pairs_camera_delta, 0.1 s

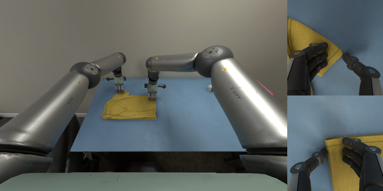R 63 10 765, 0 68 73, -1 73 -68, 31, tips 0 -25 145, 23 23 146, 0 23 147, -23 23 147. L -189 -51 819, 0 68 73, 0 -73 68, 31, tips 0 25 145, 23 -24 146, 0 -23 146, -23 -24 146. Base. Head 0 49. Camera 602, 0 -66 -75

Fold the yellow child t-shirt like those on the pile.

R: position x=+0 y=+2 z=+2 rotation rx=-0.1 ry=+0.0 rz=+0.0 grip=-15 thumb thumb_x=+0 thumb_y=+12 thumb_z=-4 index index_x=+0 index_y=-6 index_z=-2 middle middle_x=+0 middle_y=-6 middle_z=-2 ring ring_x=+0 ring_y=-6 ring_z=-2 | L: position x=+0 y=+2 z=+2 rotation rx=-0.1 ry=+0.0 rz=+0.1 grip=-10 thumb thumb_x=+0 thumb_y=-9 thumb_z=-2 index index_x=+0 index_y=+4 index_z=-1 middle middle_x=+0 middle_y=+4 middle_z=-1 ring ring_x=+0 ring_y=+5 ring_z=-1 | head pan=+0.2 tilt=+0.1
